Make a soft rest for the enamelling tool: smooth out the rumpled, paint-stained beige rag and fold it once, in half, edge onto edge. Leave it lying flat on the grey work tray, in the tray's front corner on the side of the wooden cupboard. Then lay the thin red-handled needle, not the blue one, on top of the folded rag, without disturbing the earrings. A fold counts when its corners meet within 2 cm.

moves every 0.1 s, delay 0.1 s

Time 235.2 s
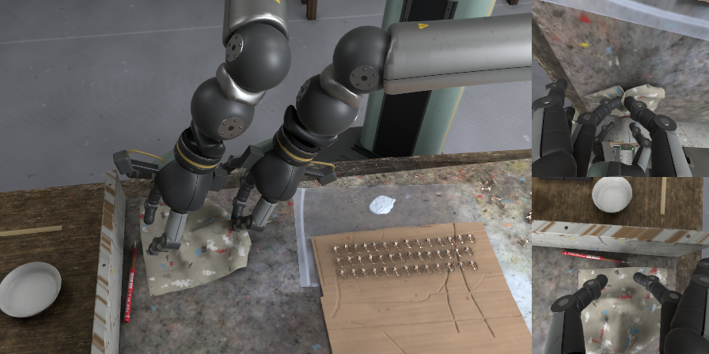C549 R460659362452587486473500596038t500471645i523602630m500527647r477602630e498577443 L491659368450587494514501401000t500514646i523421645m500497648r477423645e600581367

R500495502 L500493501i500501500r500499500
Rt500501500m500499500 Lr500499500
hold
L499499501
hold
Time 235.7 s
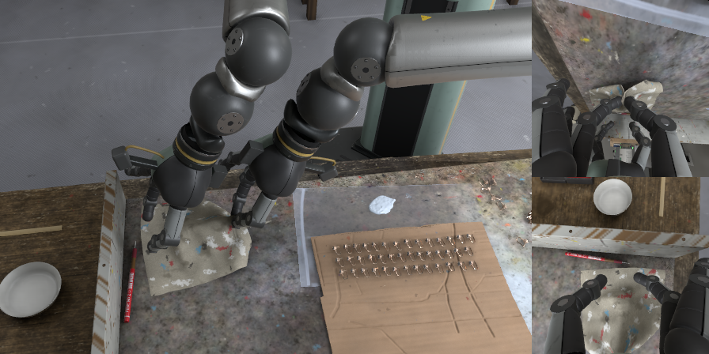C549 R460658362452587486473500596038t500471645i523601631m500527647r477601631e499576443 L491657368450587494514501401000t500514646i523422645m500497648r477422645e600580367

L500499501
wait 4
R500499503
hold
R499498503
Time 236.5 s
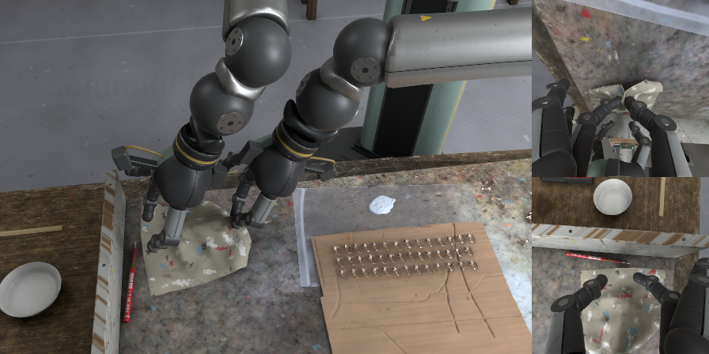C549 R460658362452587486473500596037t500472645i523601631m500527647r477601631e498576443 L491657368450587494514501401000t500514646i523422645m500497648r477422645e600580367

hold
hold
hold
hold
R501499502e500511499
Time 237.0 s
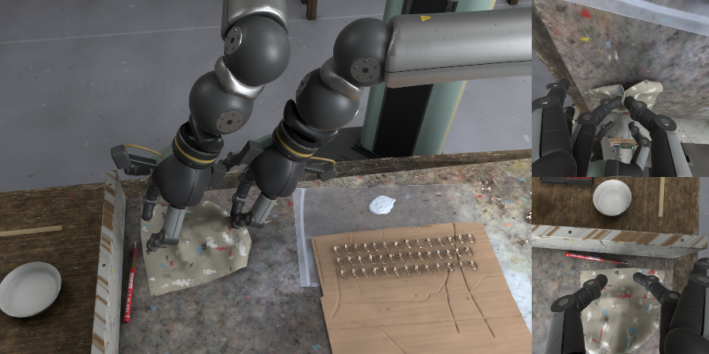C549 R459657362452587486473500596037t500472645i523601631m500527647r477601631e498576444 L491657368450587494514501401000t500514646i523422645m500497648r477422645e600580367

Re499515499
R499500502e499516500
Re499514499
R500499502e500513501
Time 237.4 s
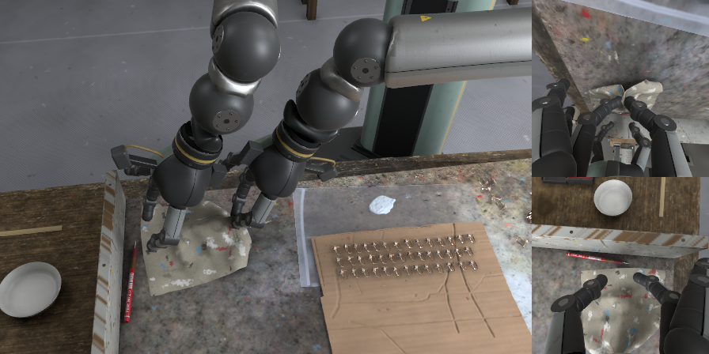C549 R459658362452587486473500596037t500472645i523601631m500527647r477601631e497580444 L491657368450587494514501401000t500514646i523422645m500497648r477422645e600580367

Re499514500
Re500513499 Le498502501
R499500503499500500500
Re497510501
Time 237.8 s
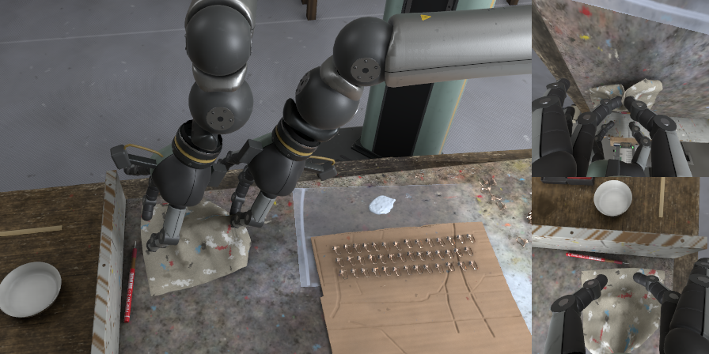C549 R459658363452587487473500596037t500472645i523601631m500527647r477601631e495585444 L491658368451587494514501401000t500514646i523422645m500497648r477422645e600580367

R500497501e500511500
Re501515501 Le497501500
R500499503e498514502
Re498509502
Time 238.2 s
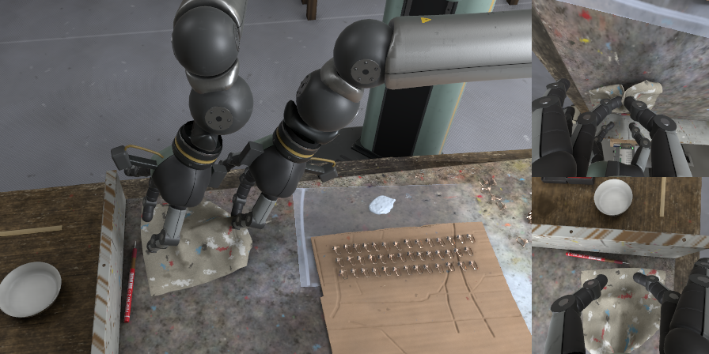C549 R460657362452587486473501596037t500472645i523601631m500527647r477601631e493589445 L491657368450587494514500401000t500514646i523422645m500497648r477422645e600580367

Re498511502
Re498513503
R500499502e497514503
Re497514503
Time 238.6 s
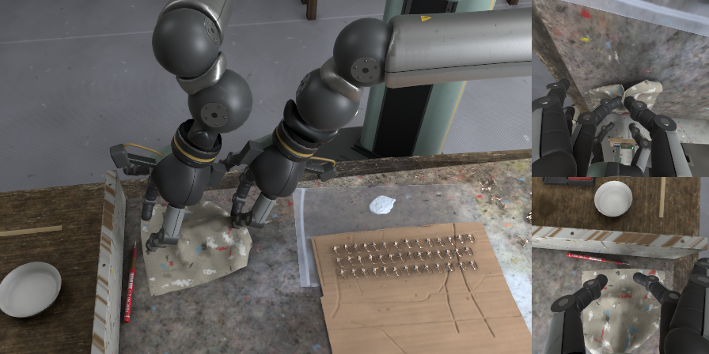C549 R459658363453587486473500596037t500472645i523601631m500527647r477601631e491594446 L491657368450587494514501401000t500514646i523422645m500497648r477422645e600580367

R500498501499501501500e499515503
Re498517503
R500500502e498518504
R498506502500501501500e498518504
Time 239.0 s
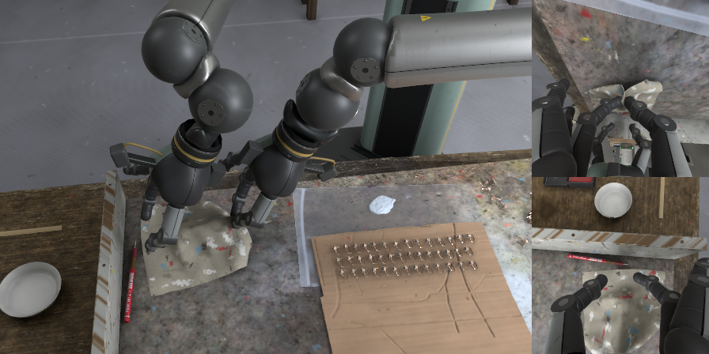C549 R459658362452587486474500596037t500472645i523601631m500527647r477601631e490601448 L491657368450587494514501401000t500514646i523422645m500497648r477422645e600580367

R496513502499502502500e499513504
R496516502499502502500e499509503
R498514502499502502500
R500509501
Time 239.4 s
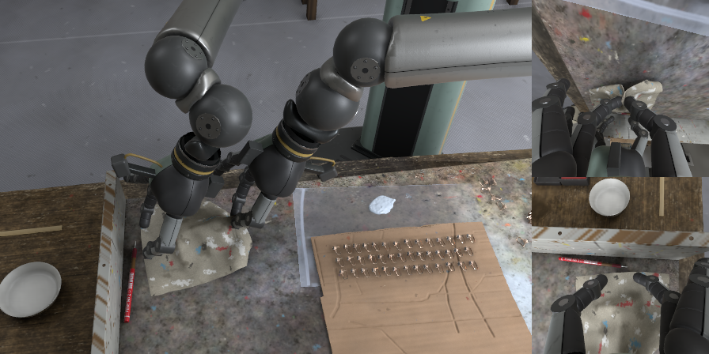C549 R458664362449585488477500597037t500472645i523601631m500527647r477601631e490606449 L491657368450587494514501401000t500514646i523422645m500497648r477422645e600580367

R501507501
R501505502
R500505503
R500503502
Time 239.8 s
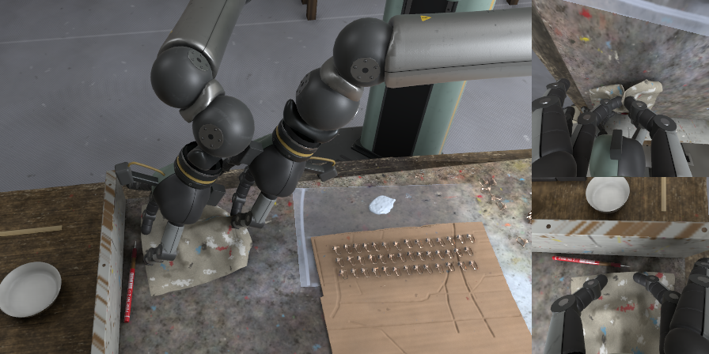C549 R458667362449585487477500597037t500472645i523601631m500526647r477601631e490608450 L491657368450587494514500401000t500514646i523422645m500497648r477422645e600580367

hold
hold
R500502501
R500503502
R501504502
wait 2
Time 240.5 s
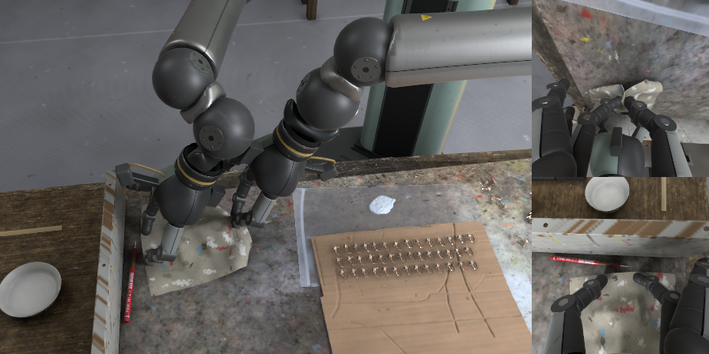C549 R458667362448585487477500597037t500472645i523601631m500526646r477601631e490608450 L491657368450587494514500401000t500514646i523422645m500497648r477422645e600580367

R500505502m500501501
R500506502
R500507502
hold
hold
R500508502
R500509502
hold
Rm500500502
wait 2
Rt500503500m500498501
Rt500504500m500496500
hold
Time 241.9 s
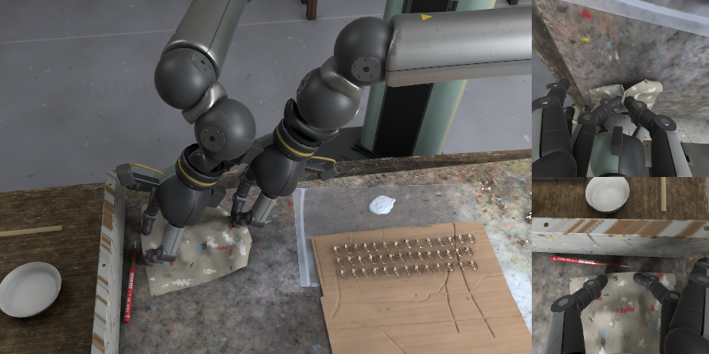C549 R458667362448584487477500597036t500473645i523601631m500527646r477601631e490608449 L491657368450587493514500401000t500514646i523422645m500497648r477422645e600581367

R500509502t500505500
hold
Rt500505500
Rt500505500m500500501
Rt500506500
hold
Rt500506499
Rt500507499m500500501
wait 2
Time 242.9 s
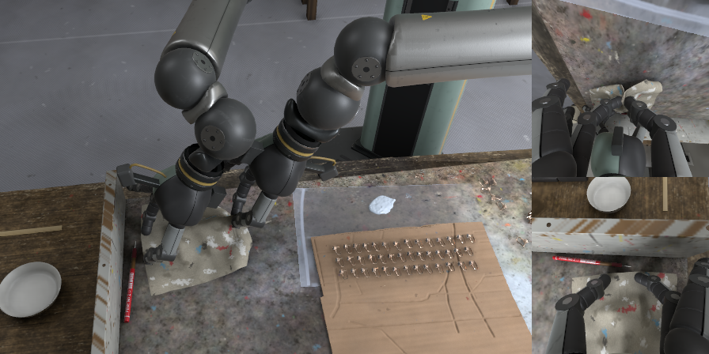C549 R458667362448584487477501597032t500478645i523601631m500528646r477601631e490608450 L491657368450587493514500401000t500514646i523422645m500497648r477422645e600581367

Rt500506499
hold
Rt500506500
hold
Rt500505500
Rt500506499
Rt500507499
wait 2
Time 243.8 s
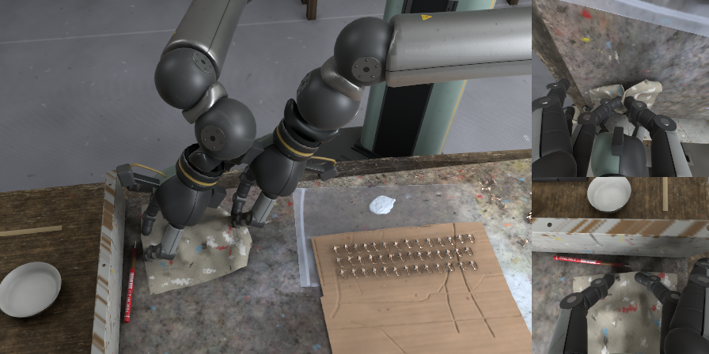C549 R458667362448584487476501597027t500483645i523601631m500529646r477601631e490608450 L491657368450587494514500401000t500514646i523422645m500497648r477422645e600581367

Rt500506500
hold
Rt500506500
Rt500507499m500499500
Rt500507499
Rt500507499
Rt500507499m500499500
R499510505t500507499
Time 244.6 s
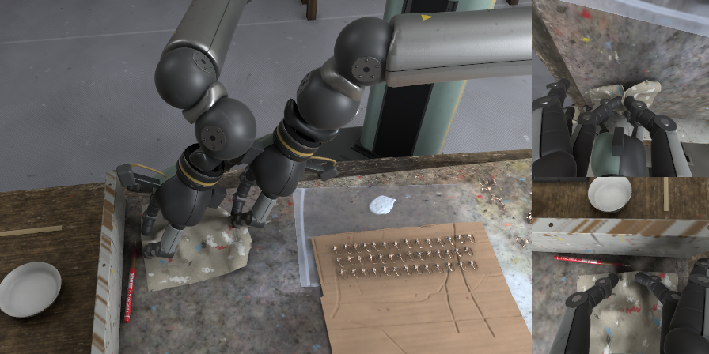C549 R458667361448584486476502597022t500490646i523601631m500530647r477601631e490608450 L491657368450587494514500401000t500514646i523422645m500497648r477422645e600581367

Rt500507499m500499500
Rt500507499
Rt500508499
Rt500506499
Rt500511494i500500499m500486496r500500499
Rt500520489i500497502m500473490r500497502
Rt500525485i500494505m500466485r500494505
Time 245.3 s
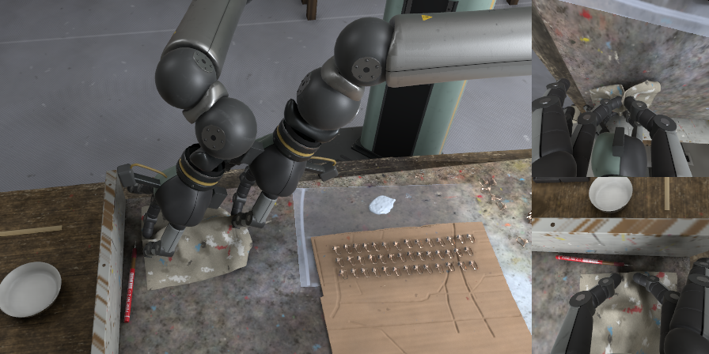C549 R458667362448585486476502597002t500498643i523598633m500517643r477599632e489608450 L491657368450587494514500401000t500514646i523422645m500497648r477422645e600581367

Rt500520489i500494505m500475489r500493505
Ri500496503m500476490r500492506
Ri500496502
Ri500497502m500475489r500493505
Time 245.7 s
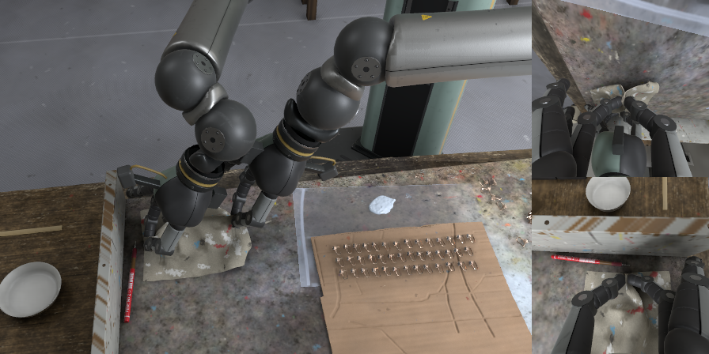C549 R458667362448585488477500597000t500499643i523591639m500517643r477596635e490607449 L491657368450587494514500401000t500514646i523422645m500497648r477422645e600580367

Rt500519489i500496502r500493505
Ri500494503
Ri500495503
Ri500494503
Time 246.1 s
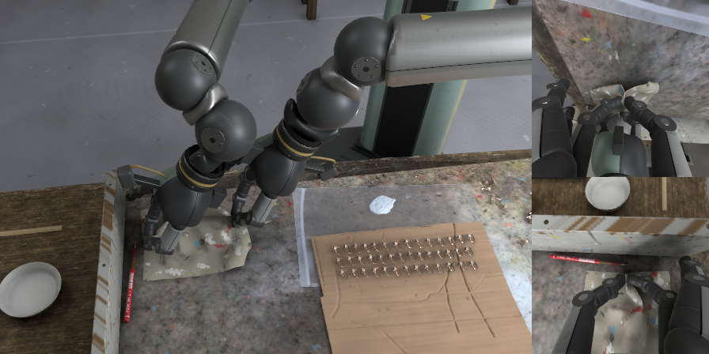C549 R458667362448585488477499597000t500499643i523585642m500517643r477595636e491607449 L491657368450587494514500401000t500514646i523422645m500497648r477422645e600580367

Ri500495503
Ri500496502
Rt500519489i500497501m500474489
hold
Ri500498500
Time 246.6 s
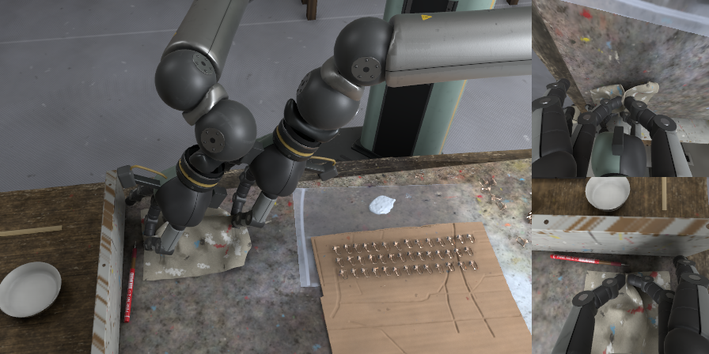C549 R458667362448585488477499597000t500499643i523579645m500517644r477594636e491607449 L491657368450587494514500401000t500514646i523422645m500497648r477422645e600580367

R498506503i500498501m500474488 L501500501
R499501503t500520488 L504500502
R499496503 L507499503
R499491502 L507499503
R500485501m500473488 L506498502
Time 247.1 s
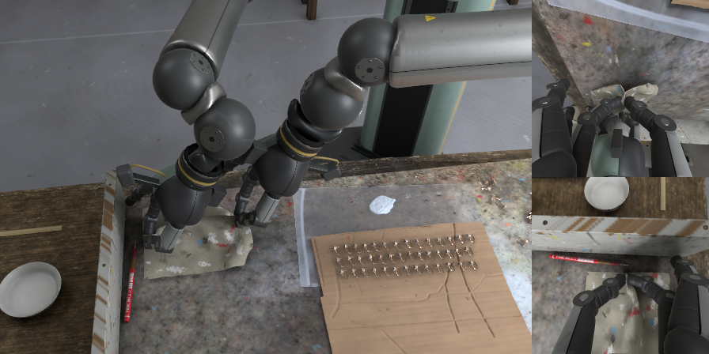C549 R458666363449585489477499597000t500500643i523577645m500518644r477589640e490607449 L493657368450587494514501401000t500514646i523422645m500497648r477422645e602581367

R501480502497499500500t500518490m500476490 L505496500499499500500
R502472501497498500500t500512494i500499500m500485495r500502499e496497501 L505489499497498499500
R501465501496498499500t500509496m500490498e496498501 L504479499496498499500
R504462498495497498500e499503501 L504471495494497499500
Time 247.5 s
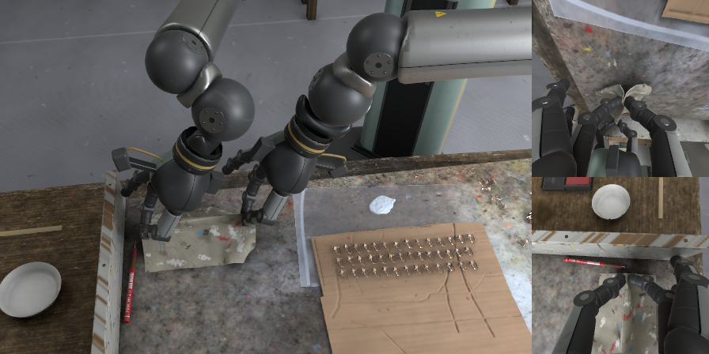C549 R458657362449585485475503597000t500500644i523576646m500518644r477586642e489605450 L495654368451587490515498401000t500514646i523422645m500497648r477422645e604578367

R507464495493496498500i500501500e500509502 L508469488492495498500
R507476495494496499500t500511494m500485495r500501499e499509502 L508477488493496498500
R503488498t500510495m500487496 L504489494
R501497501499499500500t500509496m500489497 L501498499
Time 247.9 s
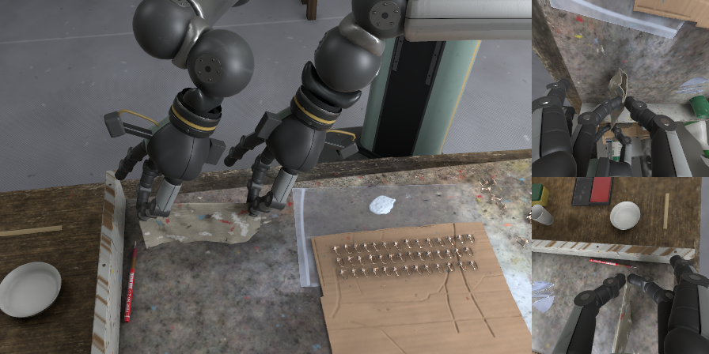C549 R461644359452584474470512595000t500500644i523577645m500518645r477587642e489608450 L498643363453586480520488403000t500514646i523422645m500497648r477422645e604571367

R500499502t500509495
hold
L501499502
Rr500505497
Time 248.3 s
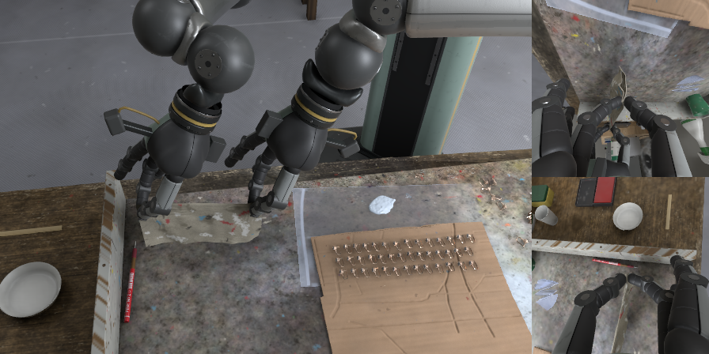C549 R461644359452584474469512594001t500500644i523577646m500518645r477584643e489609450 L498643363453586480520488403000t500514646i523422645m500497648r477422645e604571367

hold
hold
hold
hold
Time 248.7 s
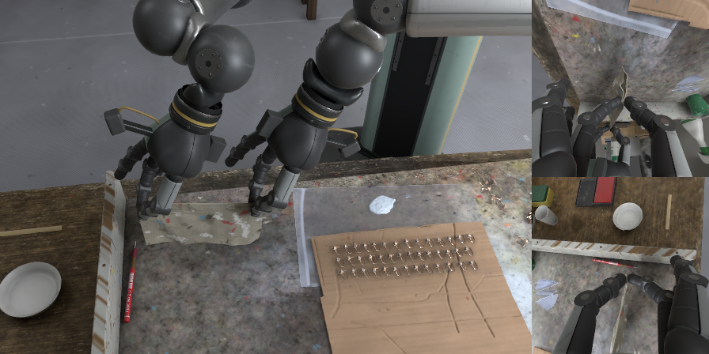C549 R461644359452584474469512594001t500500644i523577646m500518645r477588641e489609450 L498643363453586480520488403000t500514646i523422645m500497648r477422645e604571367

hold
hold
hold
hold
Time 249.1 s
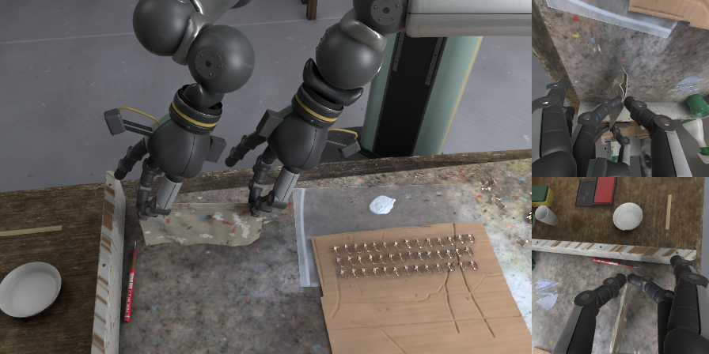C549 R461644359452584474469512594001t500500644i523577646m500518645r477589640e489609450 L498643363453586480520488403000t500514646i523422645m500497648r477422645e604571367

hold
hold
hold
hold
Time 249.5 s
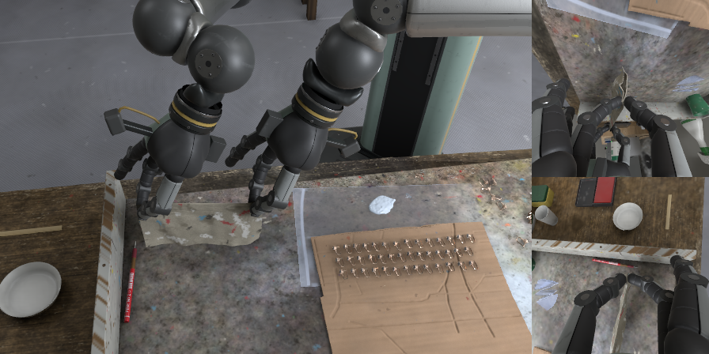C549 R461644359452584474469512594001t500500644i523577646m500518645r477589640e489609450 L498643363453586480520488403000t500514646i523422645m500497648r477422645e604571367

hold
hold
hold
hold
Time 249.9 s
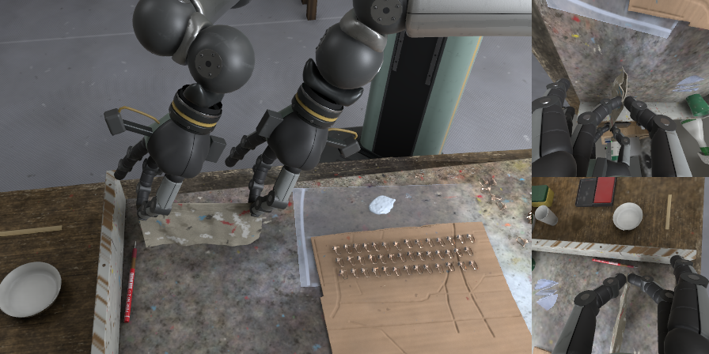C549 R461644359452584474469512594001t500500644i523577646m500518645r477589640e489609450 L498643363453586480520488403000t500514646i523422645m500497648r477422645e604571367

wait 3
R500510500e497507504 L500510505
R500521500e496514507 L499521510
R499523506501501500500t500510495m500487496e497515507 L498523516502501501500t500484493m500521488
R499519513503502501500t500509495m500488496e500513505 L497519520503502501500
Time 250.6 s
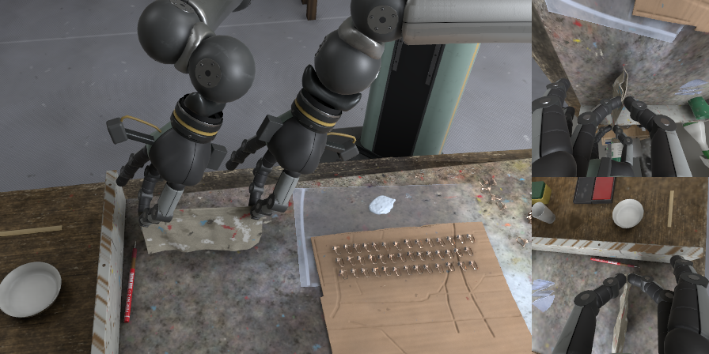C549 R461650359452584475470511595001t500500644i523577646m500518645r477589640e488613452 L498649365453586480520489403000t500514646i523422645m500497648r477422645e603575367

R499515519504503501500e504519506 L498516522504502501500t500481492m500524486
R498515523505504501500e506523507 L498514523505503501500t500485494i500501500m500519490
R497517525506504502500t500510495m500487496e507523508 L498515523507504501500
R497515523506504502500t500512493m500483494e506519507 L497515522507504501500
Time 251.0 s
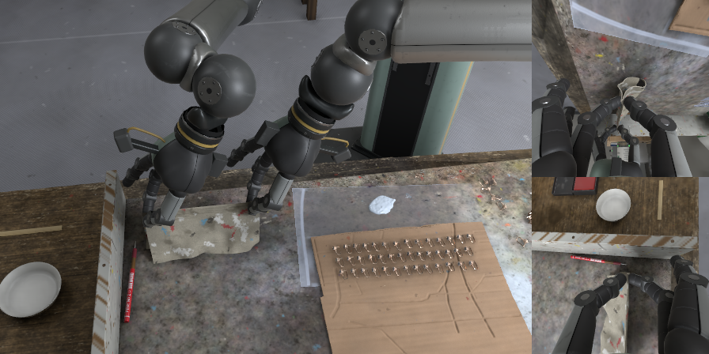C549 R460658367450585483474505597001t500500644i523577646m500518645r477589640e491623455 L496657375451587488517496401000t500514646i523423645m500497648r477422645e602580367

R498515523506504502500t500509495m500489496e506518507 L498515522506504501500i500499500
R498512521505504501500e505516507 L498512520505503501500
R499506514503502501500 L499506513
hold
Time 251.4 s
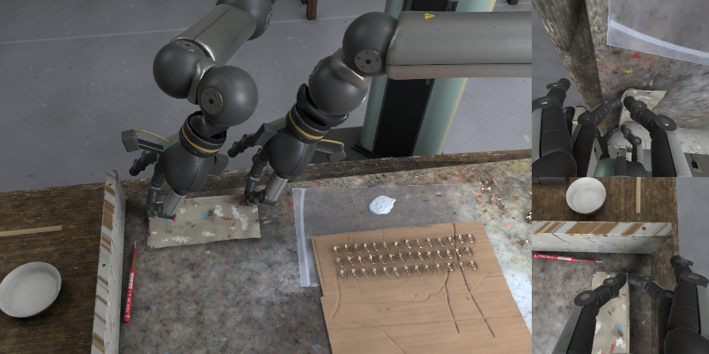C549 R459664376448585492479497598001t500500644i523577646m500518645r477589640e495631458 L496663383450587498512504401000t500514646i523422645m500497648r477422645e602584366

hold
R500499501
hold
hold
R500498501
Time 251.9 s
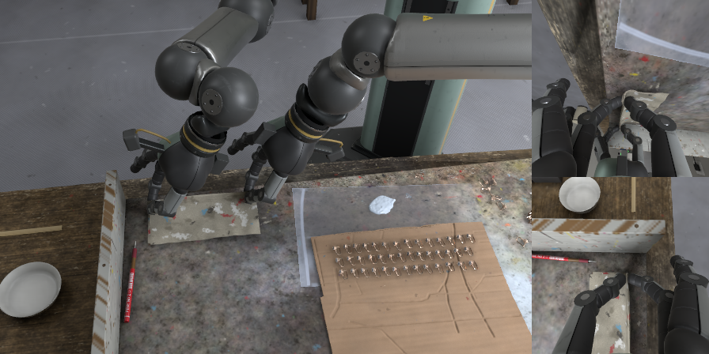C549 R459664376447585493479496598001t500500644i523577646m500518645r477589640e495631458 L495663384450587498512504401000t500514646i523422645m500497648r477422645e602584366

R500498500
hold
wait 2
Rt500506496i500503498m500489497r500501499 Lt500487494i500498499m500516491r500498499
Rt500496499i500512493m500494499r500504497 Lt500494496i500488494m500504495r500488493
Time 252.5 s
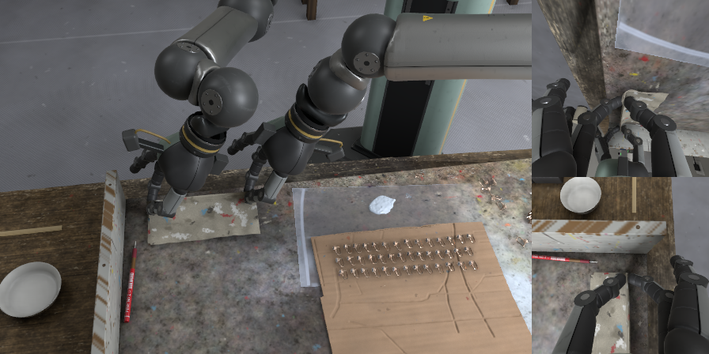C549 R459664376447585492479496598001t500500644i523577646m500518645r477589640e494630458 L495663384450587498512504401000t500514646i523422645m500497648r477422645e602584366

Rt500484500i500514492m500499501r500512491 Lt500503498i500486492m500490498r500486492
Rt500481501i500518489m500501502 Lt500506499i500484490m500485499r500479486
Rt500483501i500516489m500503502 Lt500508500i500487491m500485500
Rt500490501 Li500488491m500491501
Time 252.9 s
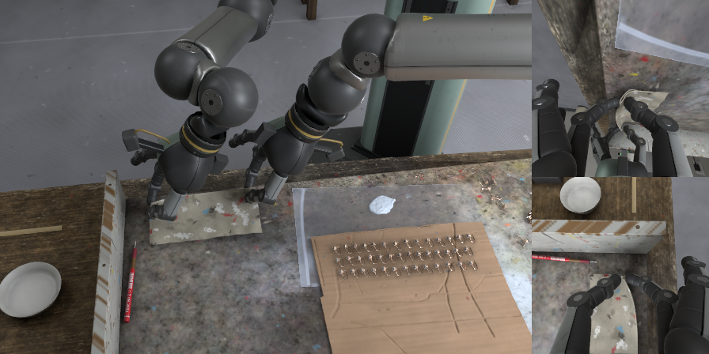C549 R459664376447585492479496598014t500486645i523594636m500517646r477598634e494630458 L496663384450587498512504401012t500517645i523407636m500487646r477405635e602584366

Rt500496500r500504496 Lt500503500i500493494r500495496
R501499502i500502498
Rr500503497
Rr500503498 Li500498498
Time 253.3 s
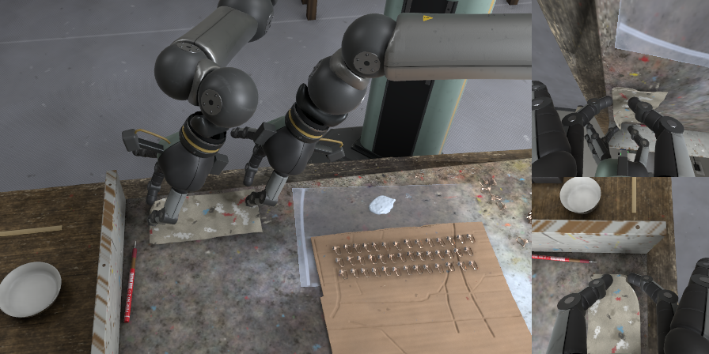C549 R459664376447585493479496598021t500480645i523602630m500518647r477599632e494631458 L496663384450587498512504401022t500521645i523399631m500481647r477397629e602584366

R500496505498500500500 L500497505i500497497
R499492513496500501500r500503497e502517511 L499493513
R498484516494500503500e503523516 L498486516
R499475513493500504500r500501499e502517513 L498477512
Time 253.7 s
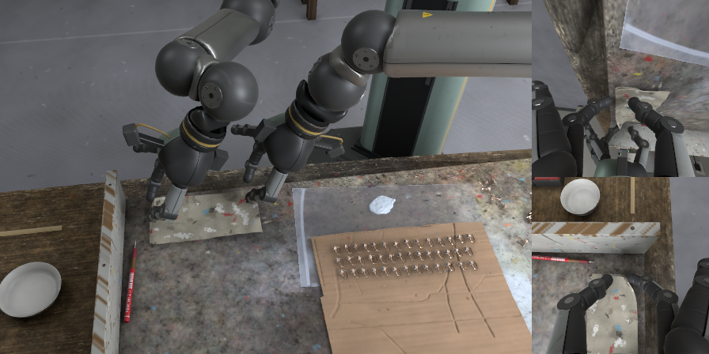C549 R459662379446584489479499598021t500480645i523602629m500518647r477602630e496637462 L495661387450587498512505401022t500521645i523399631m500481647r477397629e601583367

R500465507492500504500e502506504 L500473506
R501457501492500504500e502497497 L502472502
R495455500492503504500e495492495 L504475499
R484458503493507503500e483489499 L504478495
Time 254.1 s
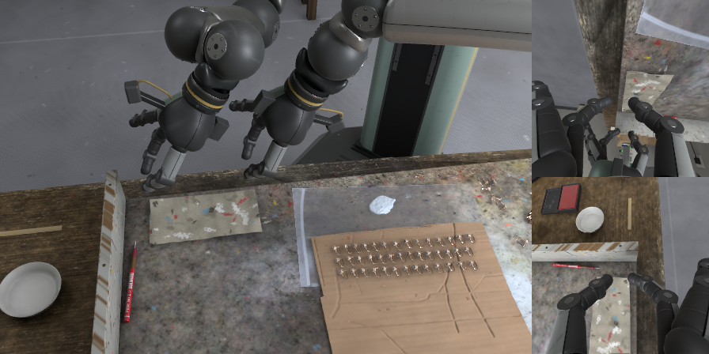C549 R458646380441578480479510597021t500480645i523602629m500518647r477603629e497638462 L496650389450587498512504401022t500521645i523399631m500481647r477397629e602576367

R473468510495509502500e475489504 L502482492
R463476517497509502500e474491507 L501487490
R459485521498508502500 L501491490
R457489522498507502500 L500494490
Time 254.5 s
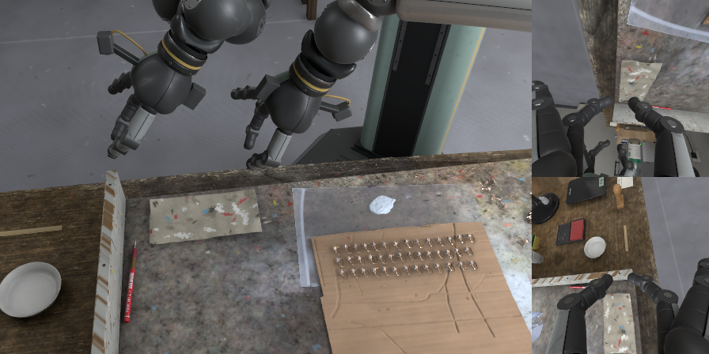C549 R445633385436575483491515598021t500480645i523602629m500518647r477603629e487635465 L496643385450587498512505401022t500521645i523399631m500481647r477397629e604573367

R458493523498506501500 L499496489
R458496524498505501500 L499497489
R468498519499504501500 L500498492
R485498510 L500499496
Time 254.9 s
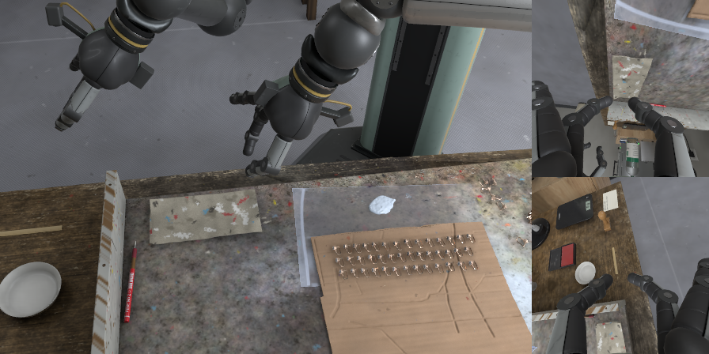C549 R427631395434574486500518598021t500480645i523602629m500518647r477603629e480634471 L496642380450587498512505401022t500521645i523399631m500481647r477397629e605573367

hold
R501499501
hold
Lt500502501m500498501
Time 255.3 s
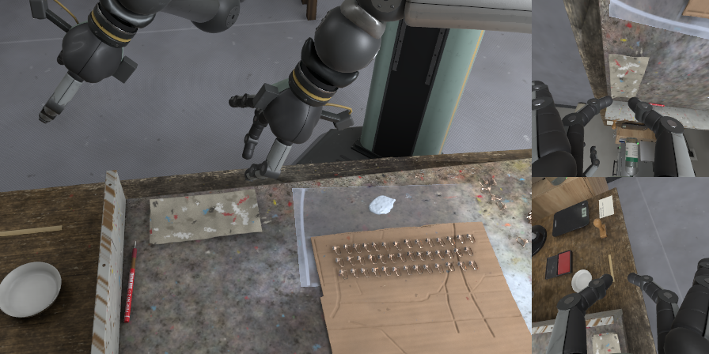C549 R425631397433573487500518598021t500480645i523602629m500518647r477603629e479634471 L496642379450587498512505401022t500521645i523399631m500481647r477397629e605573367

Lt500515505m500485504
Lt500532505m500465504
Lt500547501m500453500
Lt500542497m500460496
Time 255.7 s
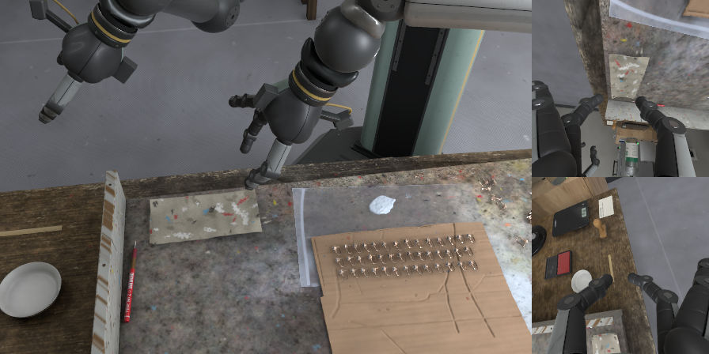C549 R425631397433573487500518598021t500480645i523602629m500518647r477603629e479634471 L496642379450587498512505401078t500546651i523399631m500450652r477397629e605573367

Lt500528495m500476495
Lt500515495
Lt500508497
Lt500504498
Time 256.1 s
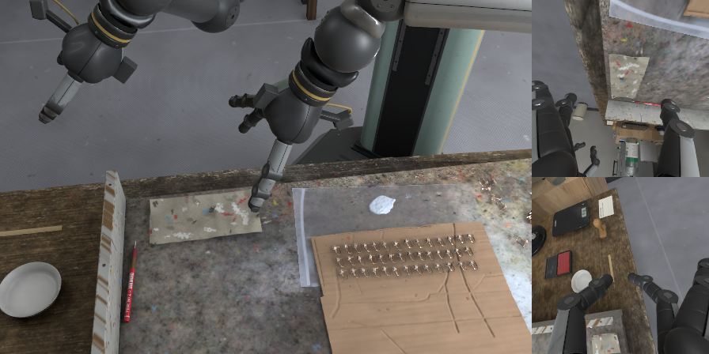C549 R425631397433573487500518598021t500480645i523602629m500518647r477603629e479634471 L496642379450587498512505401126t500573646i523399631m500427647r477397629e605573367

L498498499496507499500t500499499i500498498m500503500
L495496496490518497500t500494500m500506500
L492495493485525496500t500491500m500509500
L491495492483527496500t500490499m500510499e482484507
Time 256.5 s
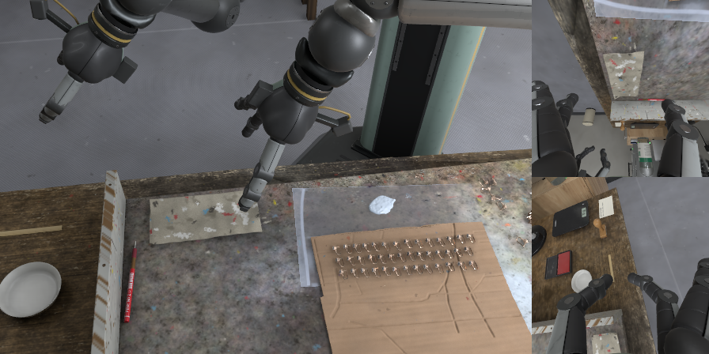C549 R425631397433573487500518598021t500480645i523602629m500518647r477603629e479634471 L494641377453588498489492401118t500569646i523400632m500433647r477397629e601570368

L491496492482528495500t500491499m500510499e482483508
L491496492482527495500t500492499m500510499e482486508
L491497492483527496500t500493500m500510500e483488508
L490498491483528496500t500494500m500511500
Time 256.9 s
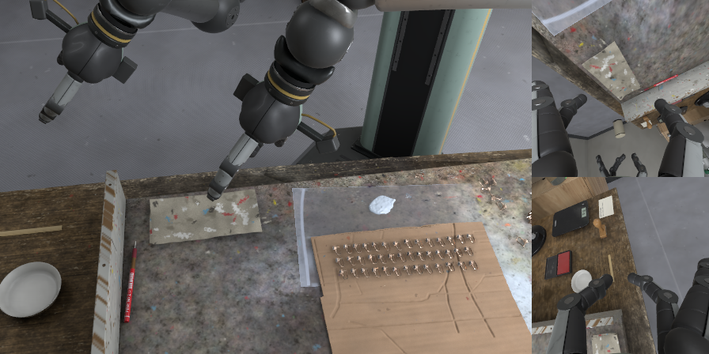C549 R425631397433573487500518598021t500480645i523602629m500518647r477603629e479634471 L490640373457590493450469419096t500559645i523400632m500446646r477397629e594563372

L490499491483528496500t500493500m500512499
L490499491483527496500t500492500m500512494
L490500490484528496500t500492500m500512489
L489500490484529496500t500491499m500505493
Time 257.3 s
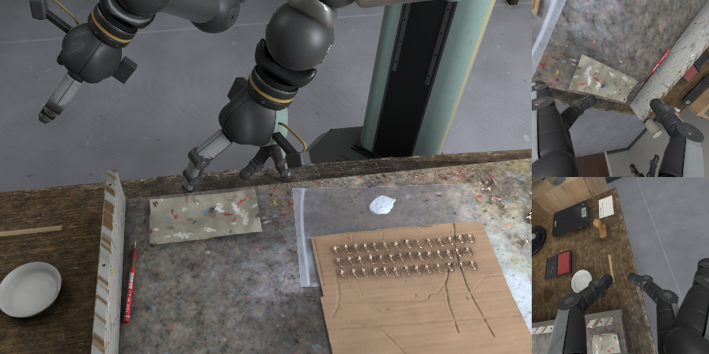C549 R425631397433573487500518598021t500480645i523602629m500518647r477603629e479634471 L485640369458590488421457457072t500552645i523400632m500462641r477397629e589559375

L489501490484529496500t500491496m500504493
L488501490484529497500t500491493
L487501489485528497500t500491490e486493509
L488501489485528496500t500495493
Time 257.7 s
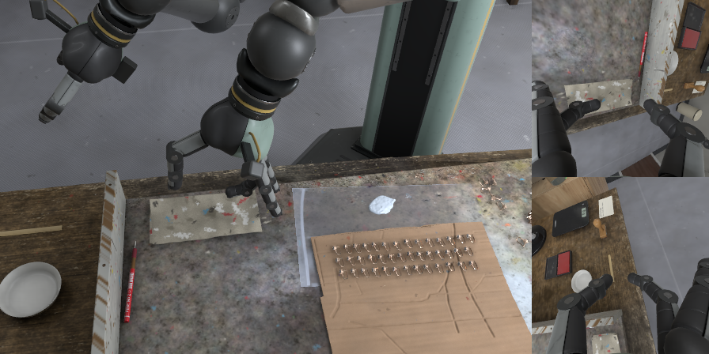C549 R425631397433573487500518598021t500480645i523602629m500518647r477603629e479634471 L479641364457589486410457504057t500541639i523400632m500466634r477397629e583556378

L487502489483528496500t500496494
L487503490482527496500
L487505490481526495500t500499503i500498498m500505499r500501501
L487506490480525495500t500502502i500497497m500499500r500501500
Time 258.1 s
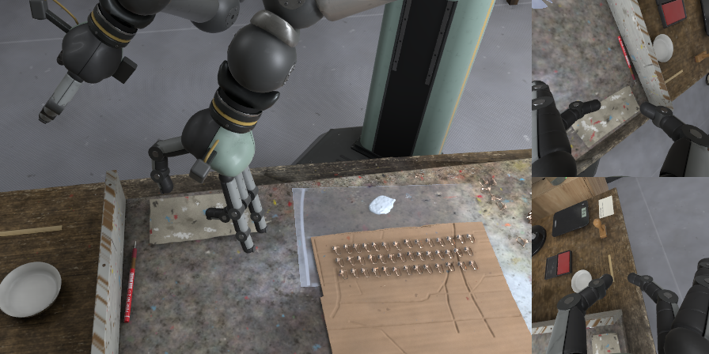C549 R425631397433573487500518598021t500480645i523602629m500518647r477603629e479634471 L473642359456588480419471551052t500536634i523400632m500467634r477397629e576554383

L486509490479525495500t500500499m500501500e481507509
L484512490479525495500t500499497m500498501r500499499e483517504
L482516490481523495500i500497498m500499500e482524503
R501499500 L481520491483519496500e481527504
